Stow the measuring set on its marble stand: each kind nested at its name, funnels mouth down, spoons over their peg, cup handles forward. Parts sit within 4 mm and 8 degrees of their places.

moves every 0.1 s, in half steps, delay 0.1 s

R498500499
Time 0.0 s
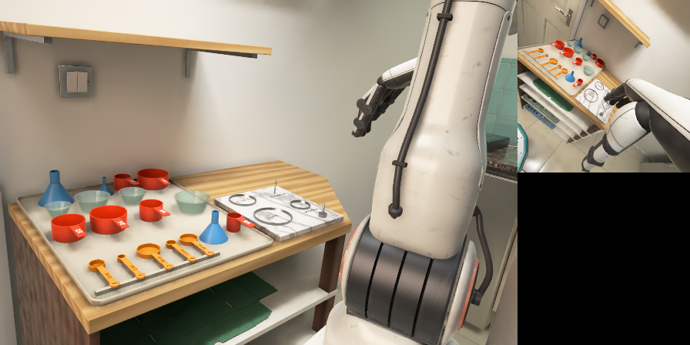C517 R577541456500600501424500564136t521485675i530648677m506649678r482650673l460647646e551468351

hold
R498498499i501500500m501500500r500485502l500497502
Ri503500500m502500500r501441491l502469509
Rm503500500r502417458l509424494
Ri502501500r503432425l510415454
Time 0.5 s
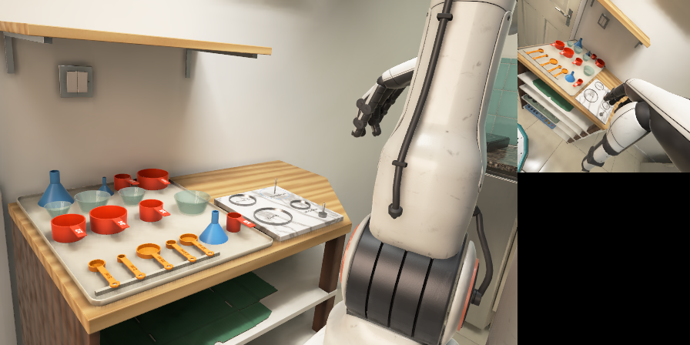C517 R577541456500600500424500564136t521485675i533648677m508649678r483586659l464606654e551468351

Rr502471436l506449436
Ri501500500r501495468l501487452
Rr501500493l500501483
Rr501500498l501500495
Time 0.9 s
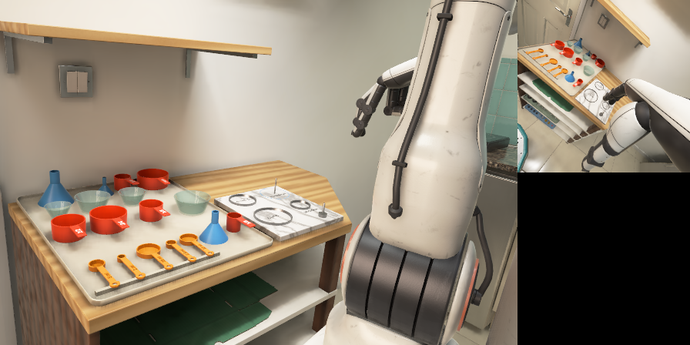C517 R577541456500600501424500564136t521484675i534647678m509649678r486556596l469554589e551468351

Rr500501498l501500497 B503496500
B510485500
Rl501501498 B520473500
B527463500
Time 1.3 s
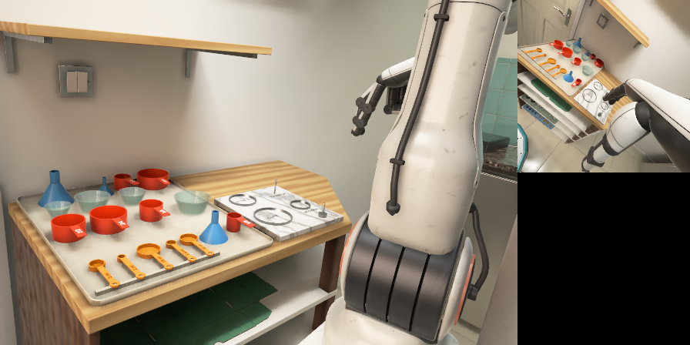C517 R578540462500600501424499564136t521484675i534647678m509649678r486557594l470554586e552468358

Rl500501499 B529459500
Rl500501499 B526464501
B520473501
B510486500
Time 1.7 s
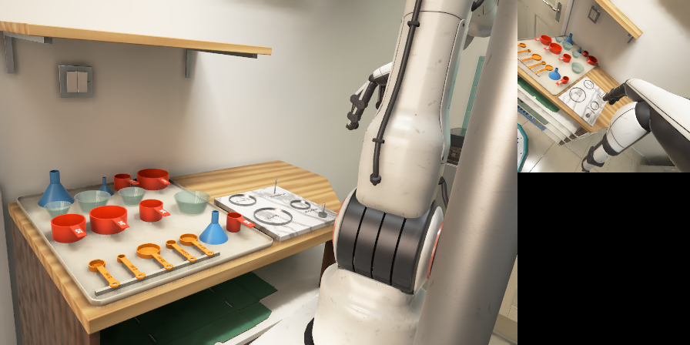C517 R579541481500600500423500564136t521484675i534647678m509649678r486557594l470555585e553468374

hold
hold
hold
hold
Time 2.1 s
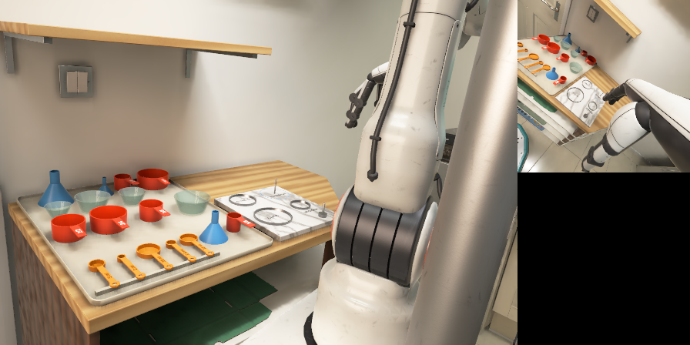C517 R579540483500600501423500564136t521484675i534647678m509649678r486557594l470556585e553468378

hold
hold
hold
R498504499
R498518499e500518500
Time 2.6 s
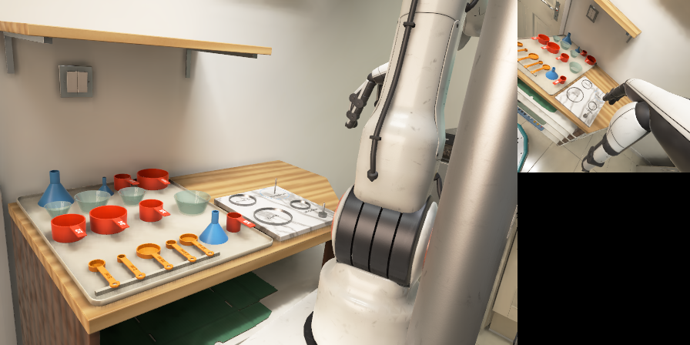C517 R579541483500600501423500564136t521484675i534647678m509649678r486557594l470556585e553468378

R498534499e500536500
R498546499e500544500
R498550499e500542500
R498550499e500542500
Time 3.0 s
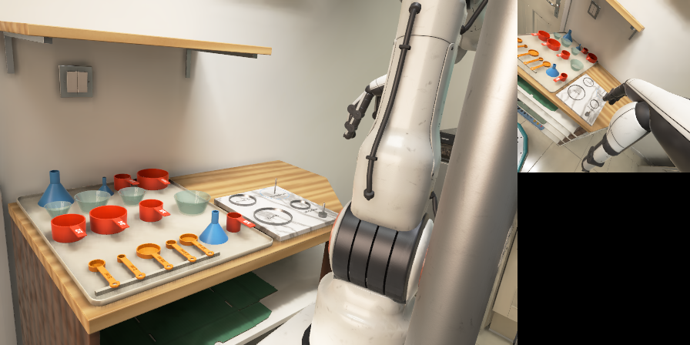C517 R579549483500600500423500564136t521484675i534647678m509649678r486557594l470556585e553474378

R500540500e500542500
R500536500e500542500
R499540497e500542500
R499542497e500542500
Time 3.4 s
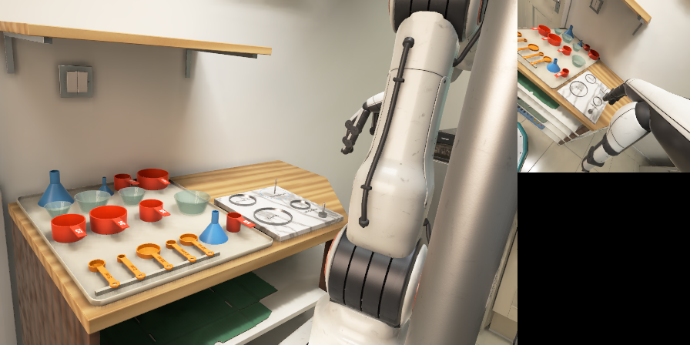C517 R579558483500600501423500564136t521484675i534647678m509649678r486557594l470556585e553483378

R498534499e500540500
R498522499e500536500
R498508499
hold
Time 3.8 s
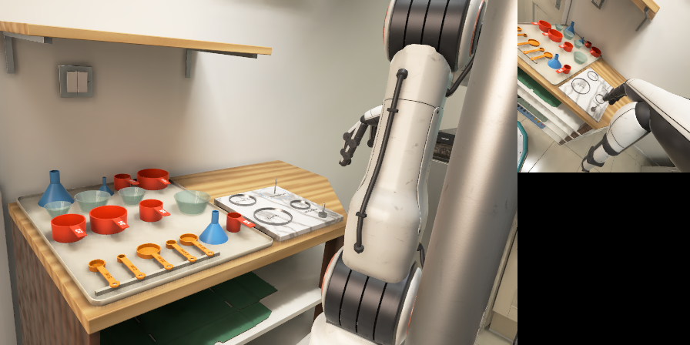C517 R579565483500600501423500564136t521484675i534647678m509649678r486557594l470556585e553492378

hold
hold
hold
R494494499t500504501i500496500m500496500
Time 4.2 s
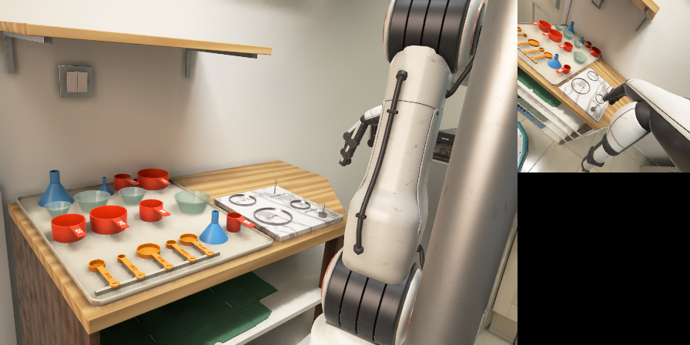C517 R579565483500600501423500564136t521484675i534647678m509649678r486557594l470556585e553492378

R487490499t500509501i500491500m500491500
R465488496499502502500t500512501i500491500m500488500
R443490494t500513500i500494498m500488500
R416492493497504501500t500512500i500492499m500488500
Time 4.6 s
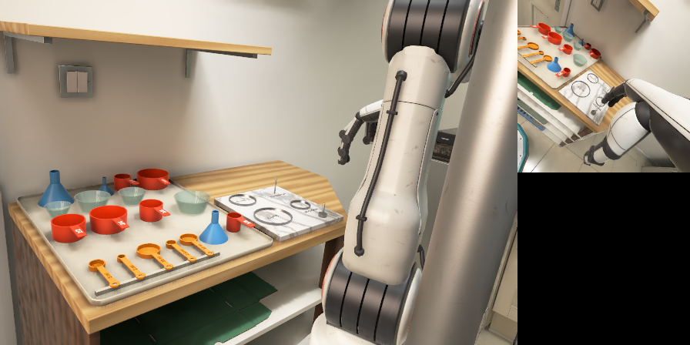C517 R574563483499600500424499565120t522496677i533636679m509638678r486557594l470556585e552492377

R394496491496506502500t500512500i500489500m500488500
R382498488498506503500t500513500i500487500m500488500
R377498488498504503500t500512500i500488500m500488500
R379498489497504505500t500511500i500488500m500488500
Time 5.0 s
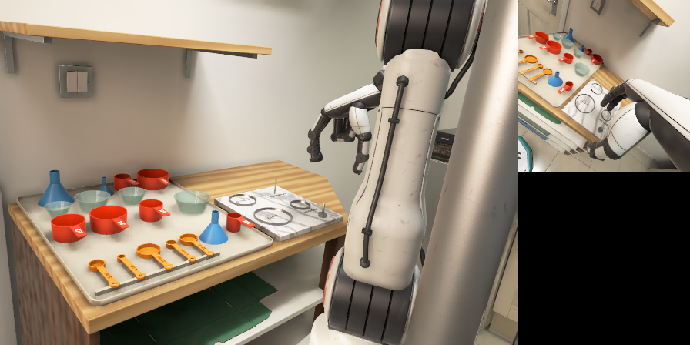C517 R548562480498600497427501568085t521514677i533620678m509620678r486557594l470556585e547492365

R374500489499506506500t500510500i500488500m500488500
R377500488499506506500t500509500i500488500m500488500
R377498488499506506500t500509500i500488500m500488500
R381498490499506506500t500509500i500488500m500488500
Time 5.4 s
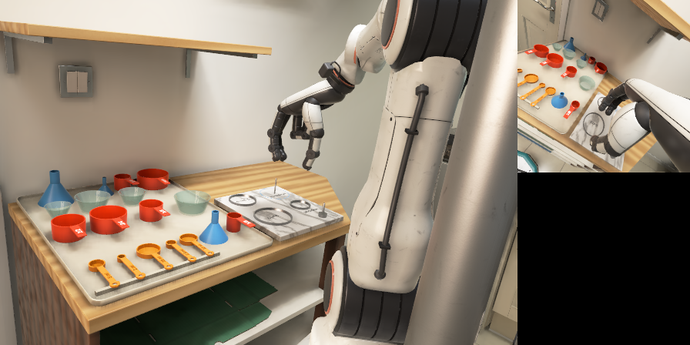C517 R524563478496600494429502571060t522524677i533606678m509606678r486557594l470556585e547492360

R389500491499506506500t500509500i500488500m500488500
R409500493499504506500t500510500i500488500m500488500
R430500493500504507500t500510500i500495500m500495500
R458498496t500510500i500495500m500495500
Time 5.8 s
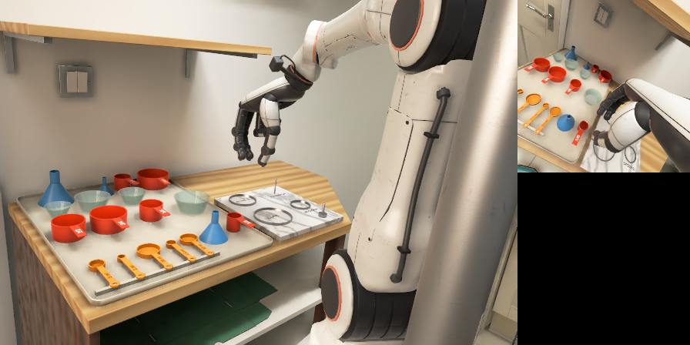C517 R502563476494599492432502573033t522536677i533590678m509591678r486557594l470556585e550492359

R479498497t500502499i500497499m500497499l500500499
R494498499501500503500t501512497i499490498m500490497r500500497l500500497
R500500500t500503500i500499500m500499500r500500501l501500500
Rt500508498i500497499m500497499r500500499l501500499
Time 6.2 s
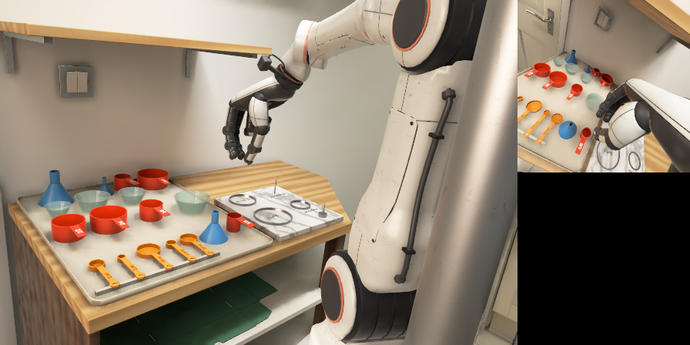C517 R498562476492599492433500574014t522548675i533583677m509583676r486557592l470556583e551493359

Rt499496502i501504501m500504502r500500502l501500501
Rt499498501l500500501
Rr500500501
Rm500501500
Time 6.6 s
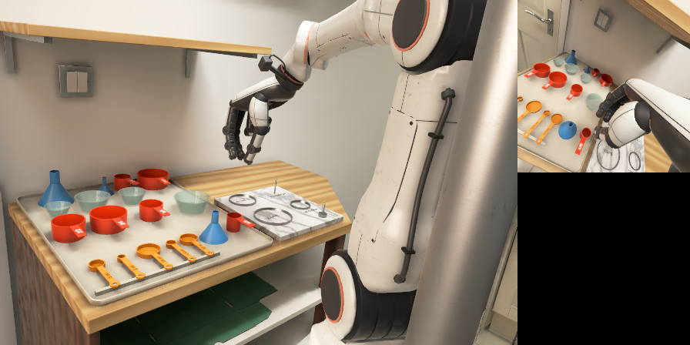C517 R498562476491599492433500574020t521546676i534587678m509587678r486557594l470556585e551493359

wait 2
R495500501
R488500505500504500500
R471500513499508502500
R450500522499514502500
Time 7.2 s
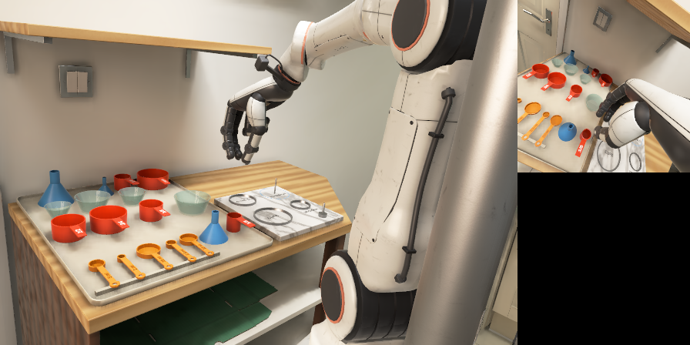C517 R496563477491599492434500575020t521546676i534587678m509587678r486557594l470556585e551492360

R425512533501522503500
R407530540501526503500
R396564543502528504500
R392596546502530504500
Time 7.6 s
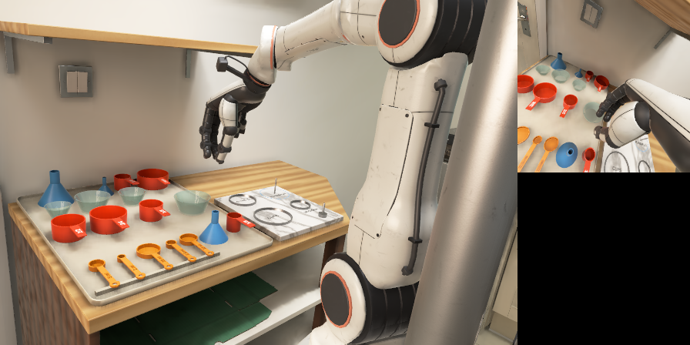C517 R476570486489599493450501586020t521546676i534587678m509587678r486557594l470556585e548492372

R397602541504530505500
R402592540504528505500
R403570538506526506500
R401540542506528506500
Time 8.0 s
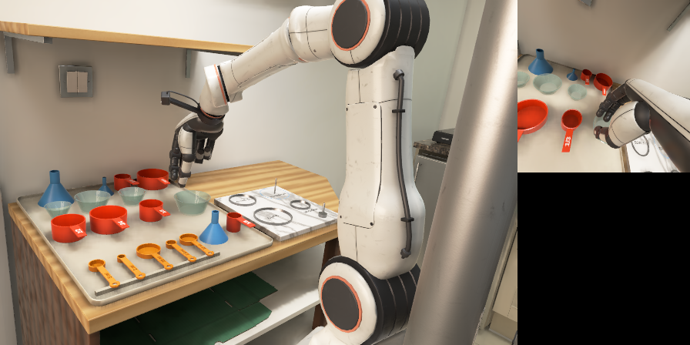C517 R454589495486599495469500595020t521546676i534587678m509587678r486557594l470556585e536495388

R396518543504530505500
R392504546504530505500
R388500548505532503500
R388498548505532503500
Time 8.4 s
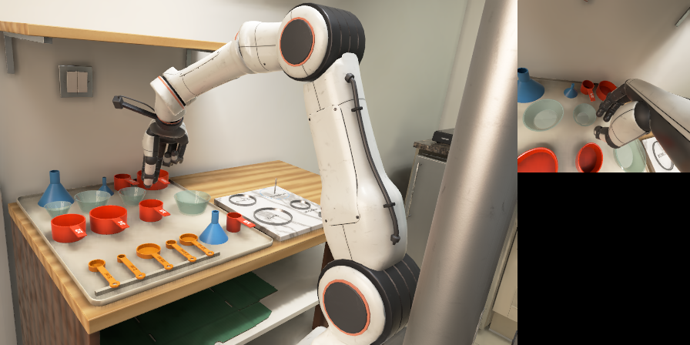C517 R431592505483599500491499600020t521546676i534587678m509587678r486557594l470556585e519503401

R391498547505532503500
R403498543505528503500
R413498537504524505500
R423498532504522505500
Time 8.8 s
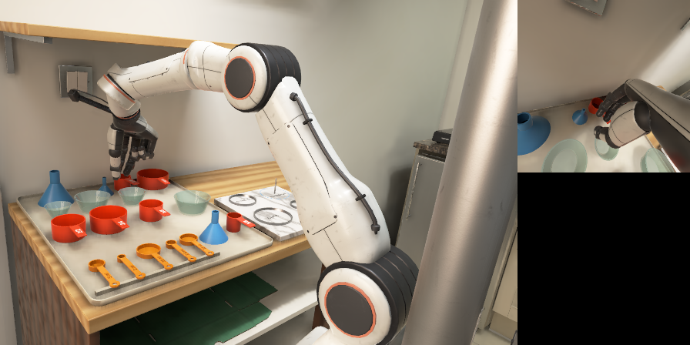C517 R409592515482598505512498599020t521546676i534587678m509587678r486557594l470556585e500519412

R440500527505518503500
R462500517503510502500
R481500509502506501500
hold
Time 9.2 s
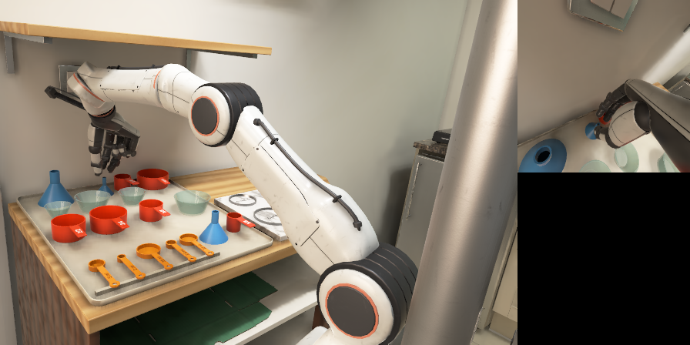C517 R399593519482598508522496598020t521546676i534587678m509587678r486557594l470556585e490532416

R500498500502500501500
hold
hold
hold
hold
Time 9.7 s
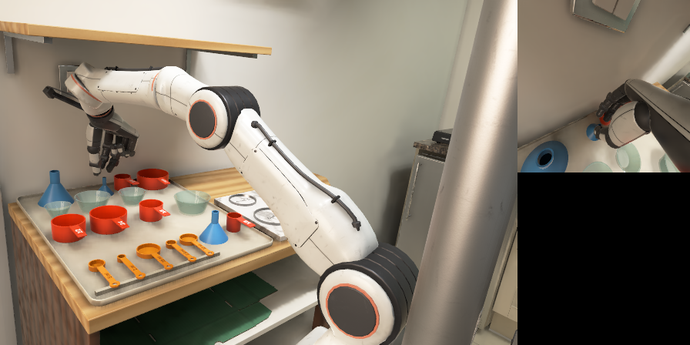C517 R399593519482598508522496598020t521546676i534587678m509587678r486557594l470556585e490532416

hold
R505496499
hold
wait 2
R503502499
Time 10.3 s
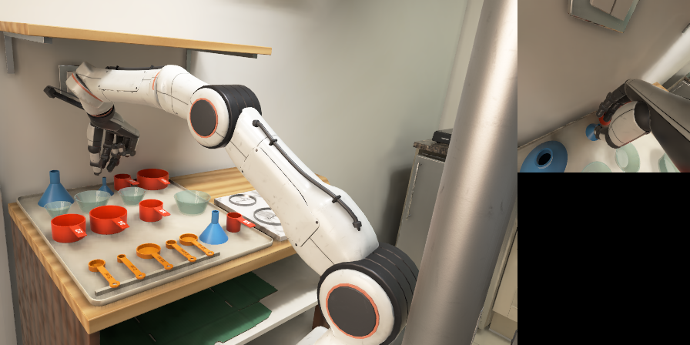C517 R399592519482598508522496598020t521546676i534587678m509587678r486557594l470556585e490531416

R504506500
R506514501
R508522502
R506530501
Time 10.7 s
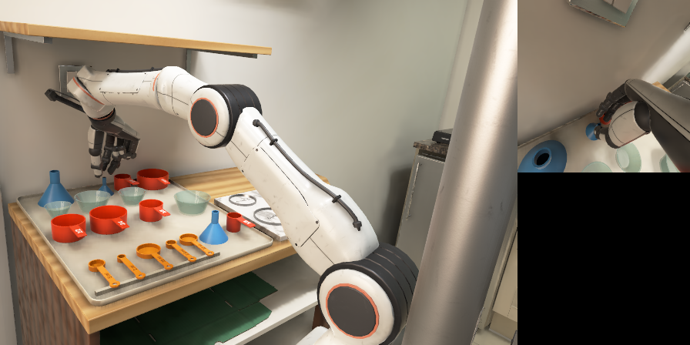C517 R400595520482598508521496598020t521546676i534587678m509587678r486557594l470556585e490531416

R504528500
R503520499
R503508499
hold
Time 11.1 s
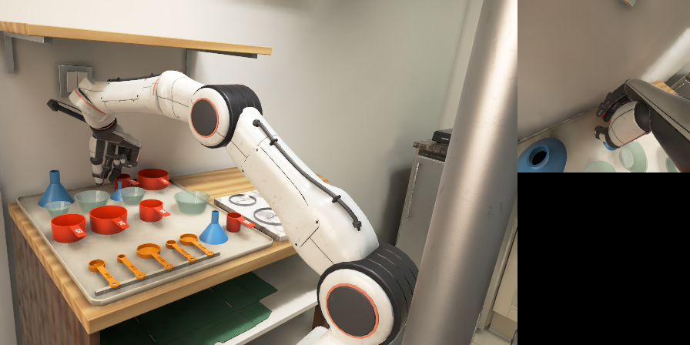C517 R400600520482598508522496598020t521546676i534587678m509587678r486557594l470556585e491531416

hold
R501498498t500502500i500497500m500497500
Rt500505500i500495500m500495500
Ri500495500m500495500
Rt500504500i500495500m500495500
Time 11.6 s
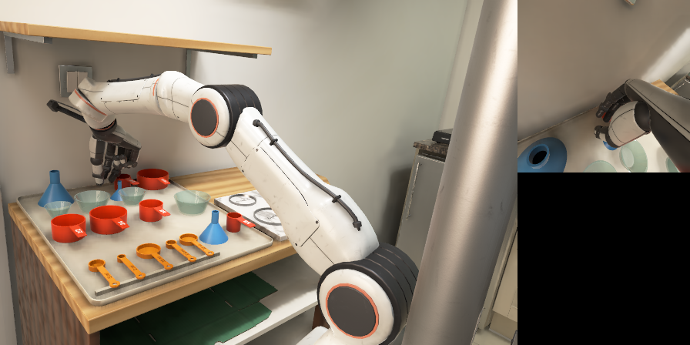C517 R400600520482598508522496598015t521548676i534584678m509585678r486557594l470556585e491531416

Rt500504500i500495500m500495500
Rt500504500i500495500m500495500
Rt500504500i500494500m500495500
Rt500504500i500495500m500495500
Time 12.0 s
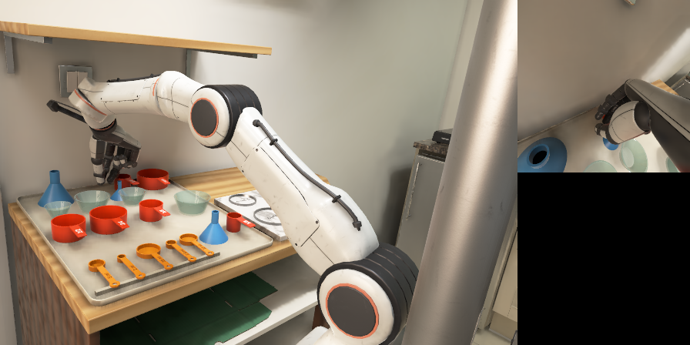C517 R400600520482598508522496598002t521554676i534577678m509578678r486557594l470556585e491531416

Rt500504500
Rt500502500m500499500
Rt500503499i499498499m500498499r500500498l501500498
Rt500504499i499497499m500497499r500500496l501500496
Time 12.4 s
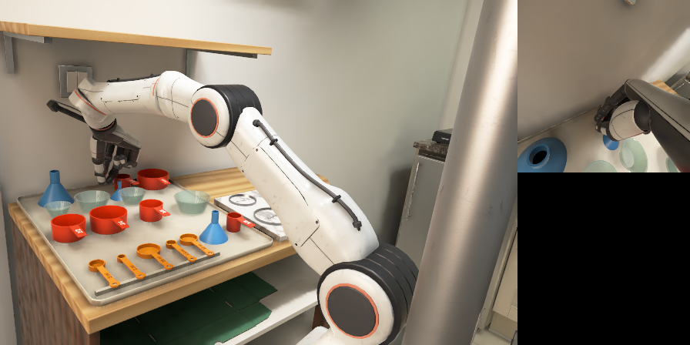C517 R400600520482598508522496598000t522557677i534573678m509574678r486557594l470556585e491531416

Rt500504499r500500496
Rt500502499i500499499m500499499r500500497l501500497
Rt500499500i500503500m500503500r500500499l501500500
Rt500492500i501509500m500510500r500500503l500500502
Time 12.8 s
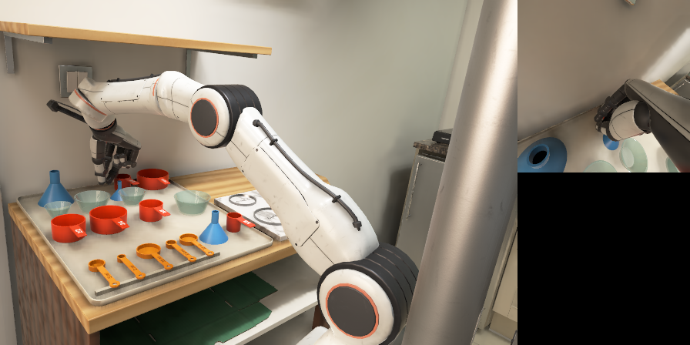C517 R400600520482598508522496598000t521558676i534573678m509573678r486557589l470556580e491531416

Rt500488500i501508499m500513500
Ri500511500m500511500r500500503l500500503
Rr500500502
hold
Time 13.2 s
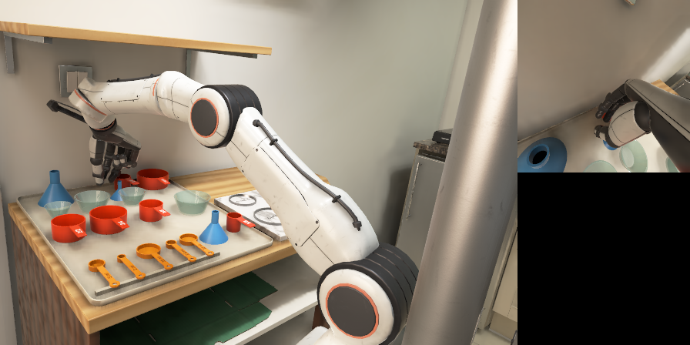C517 R400600520482598508522496598019t521546676i534586678m509587678r486557593l470556584e491531416

hold
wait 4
R503496499
R503484499
R503470499
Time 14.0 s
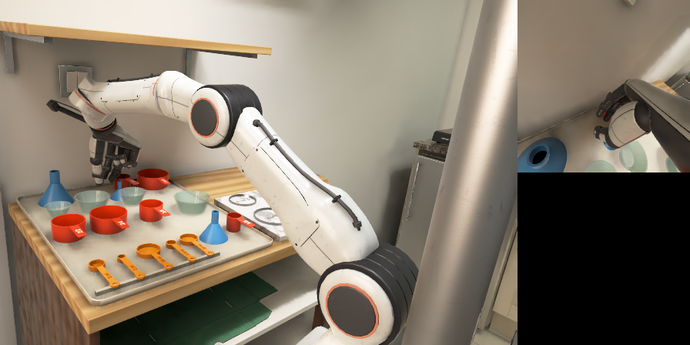C517 R400600520482598508522496598020t522546676i534587678m509587678r486557594l470556584e491531416

R503462499
R503466499
R503480499
R500492500
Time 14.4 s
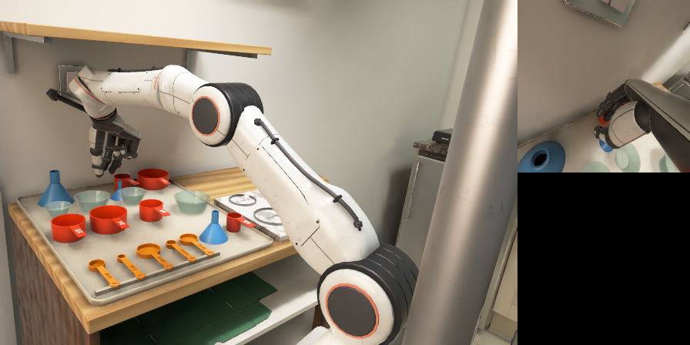C517 R400593520481598508522496598020t522546676i534587678m509587678r486557594l470556584e491531416

hold
R501498498
hold
hold
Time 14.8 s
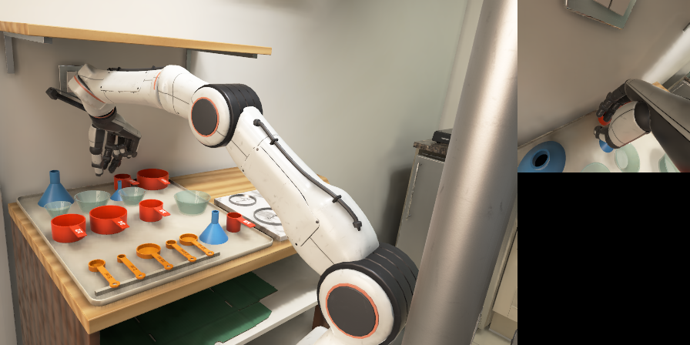C517 R400593520482598508522496598020t521546676i534587678m509587678r486557594l470556584e491531416

hold
R512498495500506500500
R525498489500514500500
R544498480500526500500
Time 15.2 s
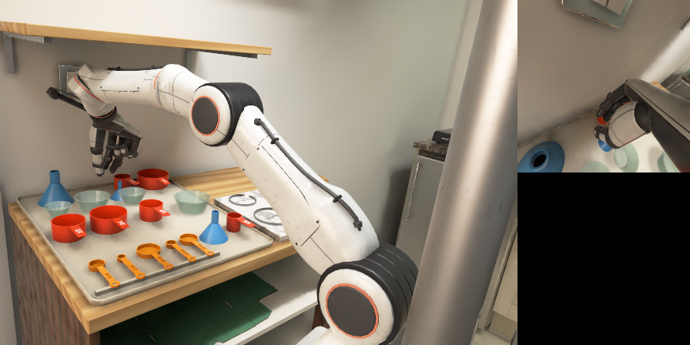C517 R402593519482598509525496597020t522546676i534587678m509587678r486557594l470556584e491530416

R557498473500536500500
R550498478500532500500
R531498486498520499500
R516500493499510497500
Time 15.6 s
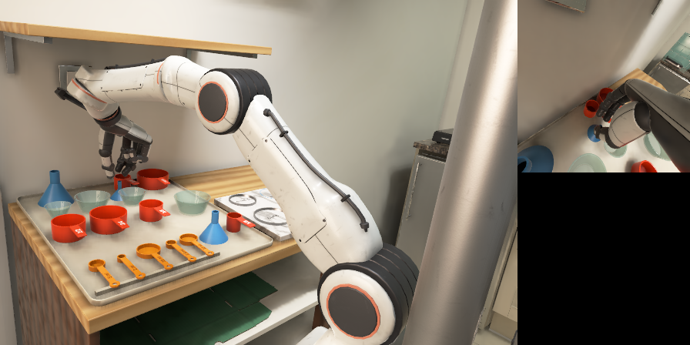C517 R412593515483598513546496589020t521546676i534587678m509587678r486557594l470556584e494524412

R506500497499504497500
hold
hold
R503498499
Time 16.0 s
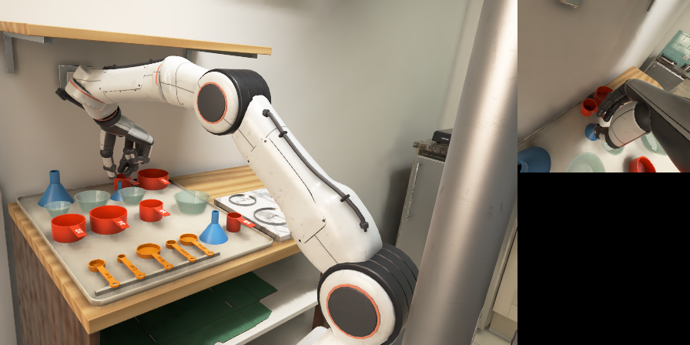C517 R412593514484598513548496588020t521546676i534587678m509587678r486557594l470556584e493525412

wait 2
R502500501
R502504501
R502514501
R503522499
R503526499
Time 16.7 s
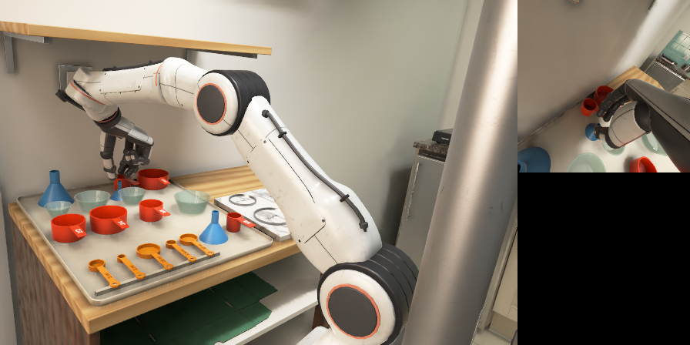C517 R412596515485598513547496588020t521546676i534587678m509587678r486557594l470556584e493525412

R503524499
R501516498
R501508498
hold
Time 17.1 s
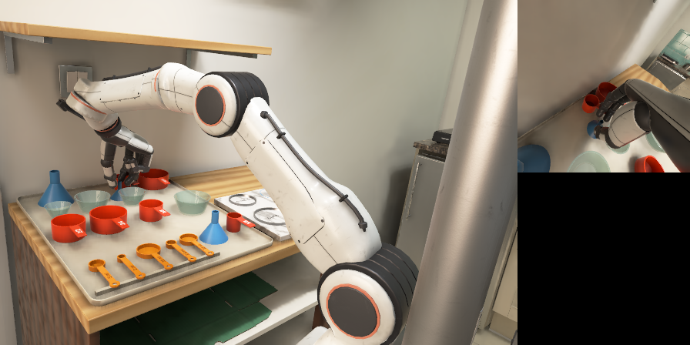C517 R412600515485598513547496588020t521546676i534587678m509587678r486557594l470556584e493526412

hold
hold
Rt500504500i500496500m500495500
hold
Rt500504500i500496500m500495500
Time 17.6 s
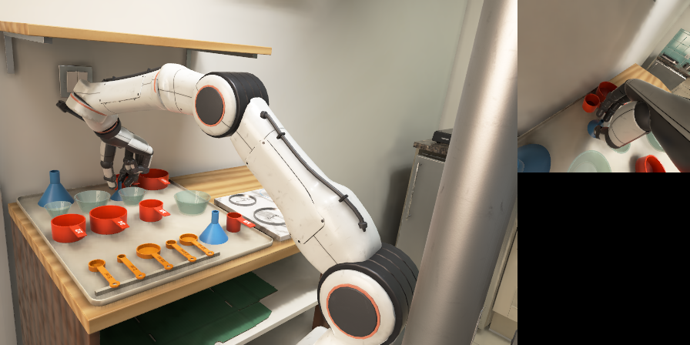C517 R412601515485598513547496588018t521547676i534586678m509586678r486557594l470556584e493526412

Rt500503500i500495500m500495500
Rt500503500m500495500
Rt500503500i500495500m500495500
Rt500503500i500495500m500495500
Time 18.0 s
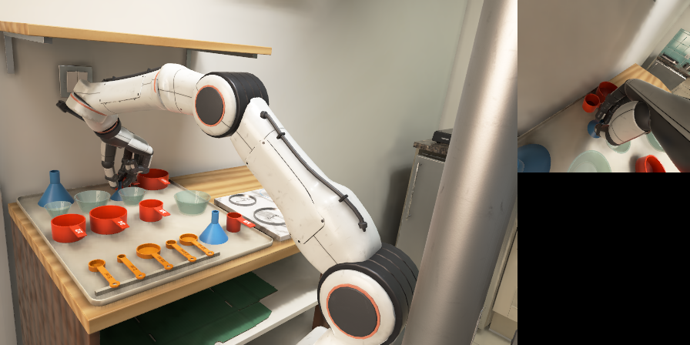C517 R412601515485598513547496588007t522552676i534580678m509579678r486557594l470556584e493526412

Rt500503500i500495500m500496500
Rt499500500i499500500m500499500
Rt500503499i499499499m500499499r500501498l500500499
Rt500504498r500500496l500500496
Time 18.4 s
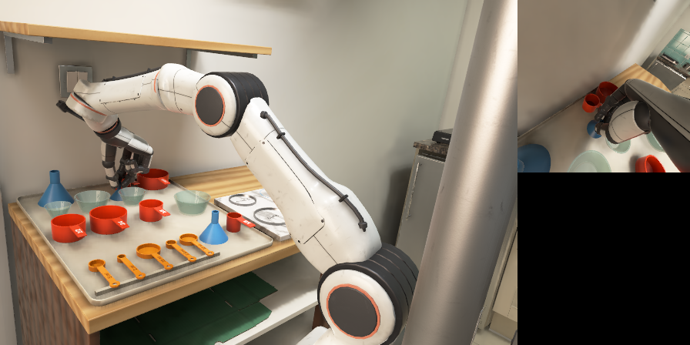C517 R412601515485598513547496588001t522553677i534576678m509575678r486557594l470556584e493526412

Rt500505499i500497500m500497499r500500496l501500496
Ri500497500r500500496l501501496
Rr500500496l501501497
Rt500505499r500501496l500501497
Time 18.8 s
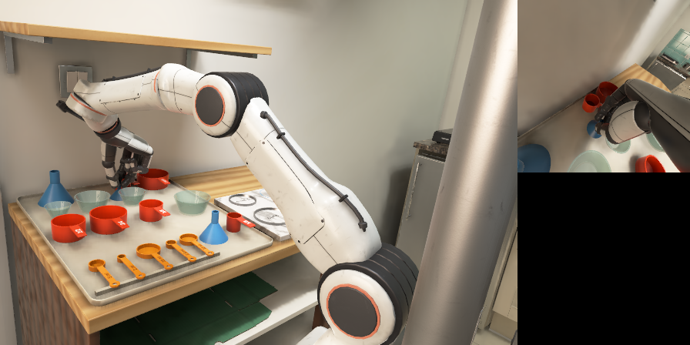C517 R412601515485598513547496588000t522554676i534575679m509575678r486557589l470556580e493526412

R497496501i499498499l500501497
R490492501
R485482503r499502498
R486470504t500503499r499501499
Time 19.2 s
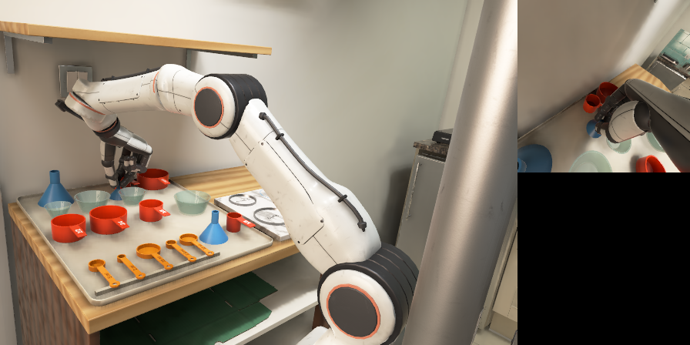C517 R411600515485598513547496588000t522554677i534575678m509575678r486558585l470557576e492527413

R494456503i500498499r500501500l500500501
R502444501r500500501
R522450502500496500500
R549470503500492500500
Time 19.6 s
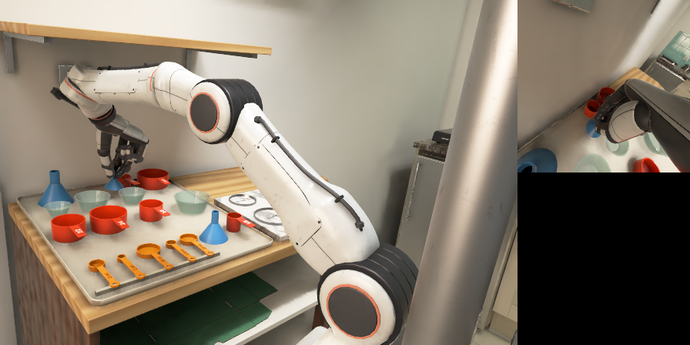C517 R409592516485598513547496588000t522554677i534575678m509575678r486559585l469558577e491529413

R579490507500488500500
R604496508500486500500t500504499
R622498509499482502500t500505499i499497500m500497499
R637498511499480502500r500500499
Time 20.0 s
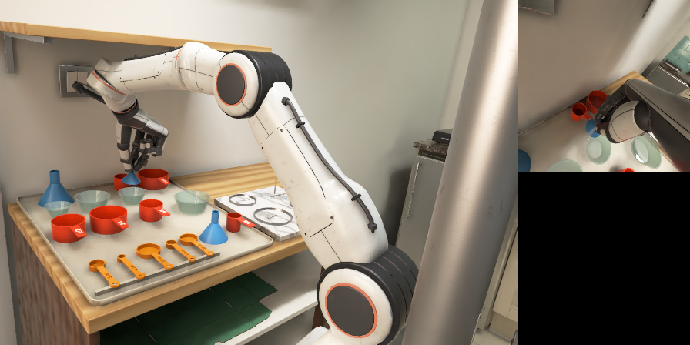C517 R424588517484598512540496592000t522554677i534575678m509575678r486559585l469558577e503515409

R642496514500480500500i499497499l501500499
R647490519499478497500
R645484522498478499500
R636478524500480500500
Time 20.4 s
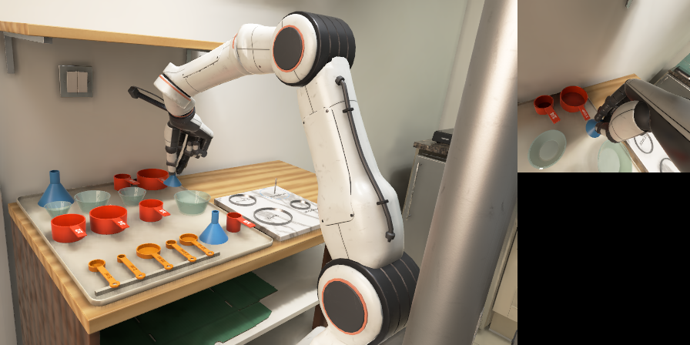C517 R454588520482598509524496597000t521555677i534575678m509574678r486559584l470558576e524501402

R636474529500480500500
R630474532499478497500
R621480534499480497500
R618488537501480498500
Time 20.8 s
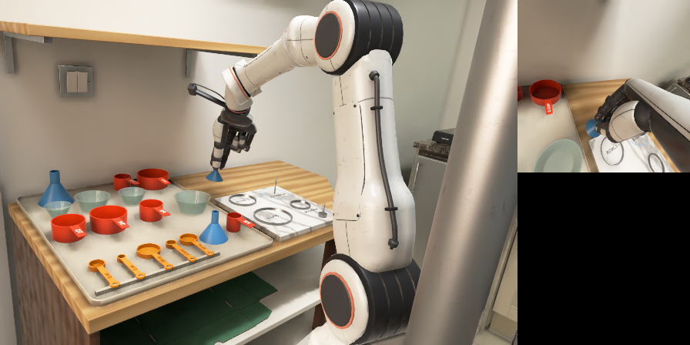C517 R486582527481598505506496600000t521555677i534575678m509574678r486559584l470558576e539497397

R617494541500480500500
R614498544500480500500
R611500544500480500500
R592500538501482498500
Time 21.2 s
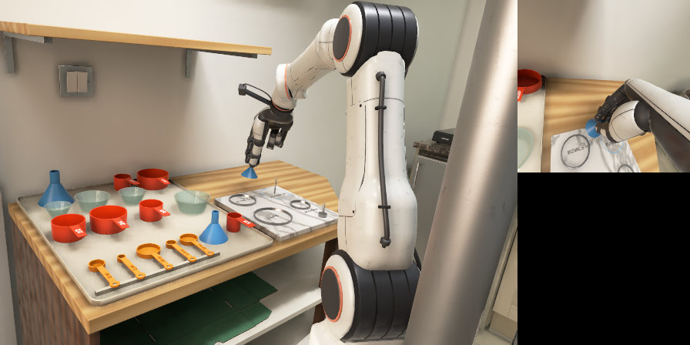C517 R511582536481598502491496599000t521555677i534575678m509574678r486559584l470558576e545498404

R571502530501486498500
R541504517500492500500
R524504507
R507500500503500499500
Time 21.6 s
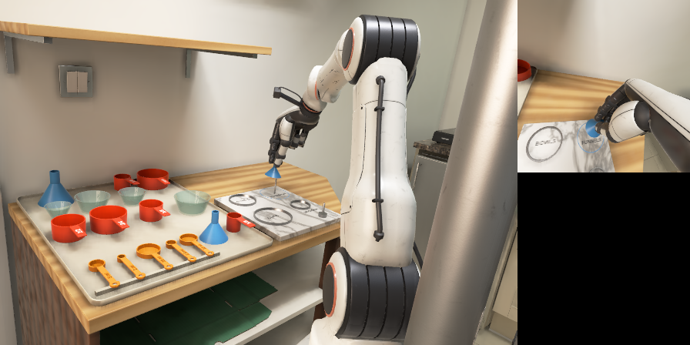C517 R523582542481598500482497598000t521555677i534575678m509574678r486559584l470558576e548501409

hold
Rt500504499l500500501
Rr500500501
hold
